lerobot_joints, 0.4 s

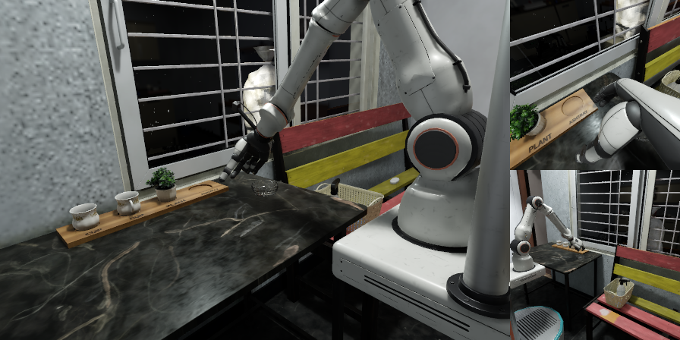R joints 1 21 119 -18 -4 83, 712 52 387, 34 55 -76, 68 -70 -20, 120, tips 21 -5 177, 34 137 178, 9 137 178, -14 57 94, -31 55 84. Torso joints 435. Base. Camera -154 637 716, 74 -60 -29, -64 -76 -6
{"j1.pos": 0.6, "j2.pos": 21.2, "j3.pos": 118.9, "j4.pos": -18.4, "j5.pos": -4.2, "j6.pos": 83.2, "grip.pos": 88, "thumb_x.pos": 20.9, "thumb_y.pos": -4.6, "thumb_z.pos": 176.7, "index_x.pos": 33.6, "index_y.pos": 137.0, "index_z.pos": 178.4, "middle_x.pos": 8.7, "middle_y.pos": 137.2, "middle_z.pos": 178.3, "ring_x.pos": -13.8, "ring_y.pos": 57.1, "ring_z.pos": 93.8, "little_x.pos": -30.5, "little_y.pos": 55.3, "little_z.pos": 84.4, "t1.pos": 434.6, "forward.pos": 0.0, "left.pos": 0.0, "turn_left.pos": 0.0}

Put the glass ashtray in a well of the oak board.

{"j1.pos": 0.8, "j2.pos": 20.2, "j3.pos": 118.9, "j4.pos": -14.3, "j5.pos": -0.7, "j6.pos": 77.5, "grip.pos": 88, "thumb_x.pos": 21.0, "thumb_y.pos": -4.5, "thumb_z.pos": 176.7, "index_x.pos": 33.5, "index_y.pos": 137.2, "index_z.pos": 178.3, "middle_x.pos": 8.7, "middle_y.pos": 137.4, "middle_z.pos": 178.4, "ring_x.pos": -13.9, "ring_y.pos": 57.5, "ring_z.pos": 93.2, "little_x.pos": -30.4, "little_y.pos": 55.3, "little_z.pos": 84.1, "t1.pos": 434.6, "forward.pos": 0.1, "left.pos": 0.0, "turn_left.pos": 0.0}
